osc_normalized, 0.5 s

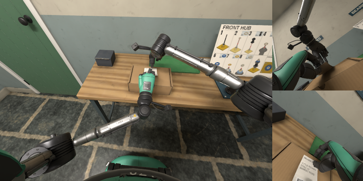R 644 -46 119, 10 0 -99, 99 -5 10, 13, tips 15 33 124, 24 61 125, 6 61 125, -10 41 66, -21 39 60. L 550 -35 117, 90 -5 -43, -43 2 -90, 0, tips 16 -42 123, 23 -54 125, 8 -52 124, -10 -43 56, -22 -42 50. Base. Head 5 45. Camera 135 6 507, 61 6 -79, 8 -100 -1

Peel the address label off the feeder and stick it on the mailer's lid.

[-0.004, -0.002, -0.118, 0.000, 0.000, 0.000, 0.72, 0.000, 0.000, 0.000, 0.000, 0.000, 0.000, 0.000, 0.000, 0.000, 0.000, 0.000, 0.000, 0.000, 0.000, 0.000, -0.002, 0.001, -0.025, 0.000, 0.000, 0.000, 0.92, 0.000, 0.079, 0.021, 0.007, -0.049, 0.009, 0.014, -0.066, 0.021, 0.000, 0.000, 0.000, 0.000, 0.000, 0.000, 0.000, 0.000, 0.000, 0.000, 0.000]
